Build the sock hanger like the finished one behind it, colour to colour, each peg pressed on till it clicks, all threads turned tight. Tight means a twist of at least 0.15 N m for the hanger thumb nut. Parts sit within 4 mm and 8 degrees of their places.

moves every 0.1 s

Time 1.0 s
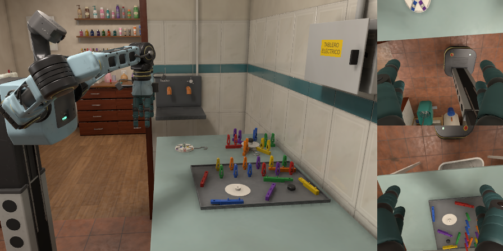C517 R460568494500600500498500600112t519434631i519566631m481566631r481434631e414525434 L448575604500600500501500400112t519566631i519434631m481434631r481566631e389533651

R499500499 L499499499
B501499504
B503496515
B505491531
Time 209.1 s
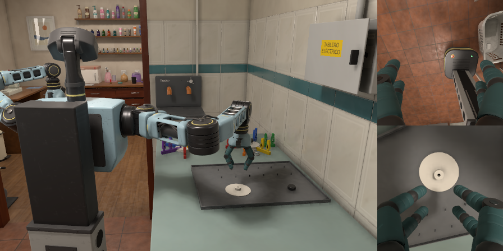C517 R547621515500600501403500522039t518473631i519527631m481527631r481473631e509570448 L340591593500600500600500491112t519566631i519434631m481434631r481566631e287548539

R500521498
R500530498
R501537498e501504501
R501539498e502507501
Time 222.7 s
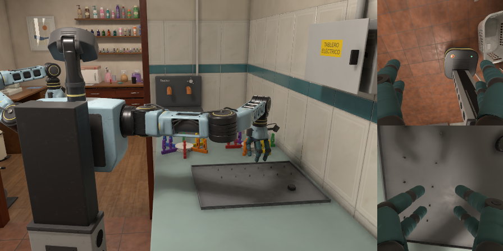C517 R572620534499600500529501404043t519470631i519529631m481529631r481471631e526570474 L340591593500600500600500491112t519566631i519434631m481434631r481566631e287548539

R554499442
R551502445
R547506449
R539510457
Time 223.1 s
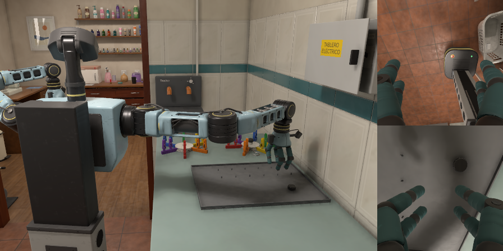C517 R588622516499600500529501404043t519470631i519529631m481529631r481471631e525570472 L340591593500600500600500491112t519566631i519434631m481434631r481566631e287548539

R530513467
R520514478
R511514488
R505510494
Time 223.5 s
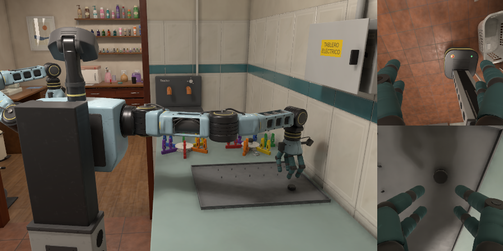C517 R595627509499600500529500404043t519470631i519529631m481529631r481471631e526570475 L340591593500600500600500491112t519566631i519434631m481434631r481566631e287548539

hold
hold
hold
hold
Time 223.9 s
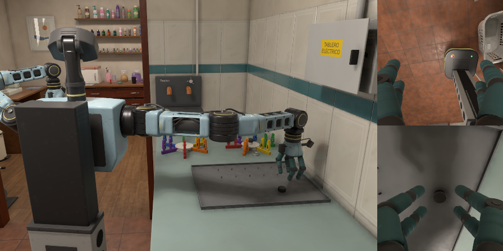C517 R595627508500600500529500404043t519470631i519529631m481529631r481471631e526570475 L340591593500600500600500491112t519566631i519434631m481434631r481566631e287548539

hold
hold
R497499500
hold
